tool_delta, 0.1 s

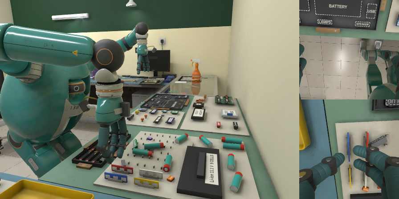R -93 248 463, -1 100 0, 29 0 96, 12, tips 0 -15 146, 12 14 147, -12 14 147. L -42 123 1237, 0 100 0, -29 0 -96, 126, tips 0 75 145, 12 -74 147, -12 -74 147. Base. Camera 327, 0 24 97, 100 2 0

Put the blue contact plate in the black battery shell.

R497500511500500500499t500500500i500500500m500500500 L500500500
